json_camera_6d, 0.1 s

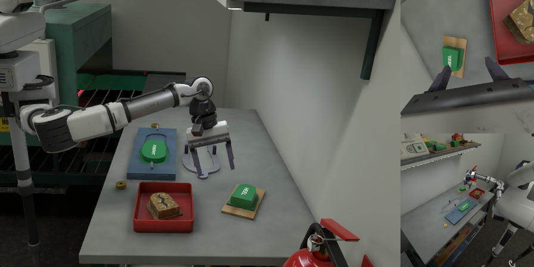R 42 95 1094, 22 95 23, -98 21 7, 80. Base. Camera 607, 5 -92 -38
{"arm": {"position": [0.042, 0.095, 1.094], "rotation": [-0.023, 0.238, -0.971, -0.976, 0.206, 0.073], "gripper": 0.080}, "base": [0.000, 0.000, 0.000]}

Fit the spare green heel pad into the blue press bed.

{"arm": {"position": [0.090, 0.096, 1.109], "rotation": [-0.182, 0.166, -0.969, -0.982, 0.023, 0.188], "gripper": 0.080}, "base": [0.000, 0.000, 0.000]}
